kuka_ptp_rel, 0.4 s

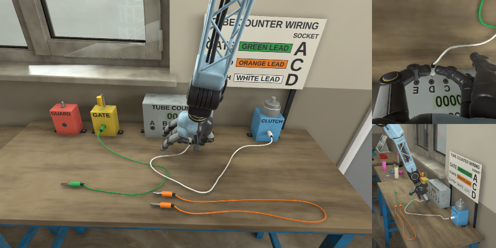R joints 10 69 20 101 -40 -3 -95, 746 160 851, 26 33 -91, -66 75 9, 7, tips 0 -19 158, 30 93 177, 0 12 160, -30 93 177. Torso joints 737. Base. Camera 237 -231 1342, 65 53 -54, 65 -76 4

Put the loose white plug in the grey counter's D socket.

PTP_REL {A1 -0.33, A2 0.71, A3 0.89, A4 -1.98, A5 -0.04, A6 1.58, A7 0.25}
GRIP(0.0)
